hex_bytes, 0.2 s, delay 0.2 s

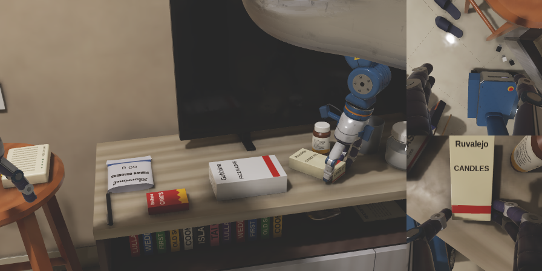R 285 620 1065, -19 97 15, 63 0 78, 65, tips 0 -46 146, 12 37 147, -12 36 147. L -348 452 666, 0 100 0, 58 0 81, 126, tips 0 75 145, 12 -74 147, -12 -74 147. Camera 647, -2 44 90, 100 4 0

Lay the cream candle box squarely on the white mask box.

8E680083C7ED80284865D8008188028007F38028007F3802800800800800800800000800800800800800800800800800
